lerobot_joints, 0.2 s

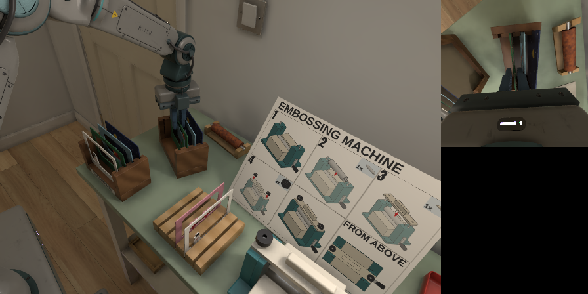R joints -28 33 -15 90 10 57 116, 585 167 131, 0 1 -100, 96 -28 0, 12. Torso joints 463. Camera 226 -351 608, 54 51 -66, 74 -67 8
{"j1.pos": -27.9, "j2.pos": 33.3, "j3.pos": -14.8, "j4.pos": 90.5, "j5.pos": 9.9, "j6.pos": 57.4, "j7.pos": 116.4, "grip.pos": 11, "t1.pos": 462.7}

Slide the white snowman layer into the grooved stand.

{"j1.pos": -28.0, "j2.pos": 32.4, "j3.pos": -15.0, "j4.pos": 90.0, "j5.pos": 9.7, "j6.pos": 58.7, "j7.pos": 116.5, "grip.pos": 11, "t1.pos": 462.8}
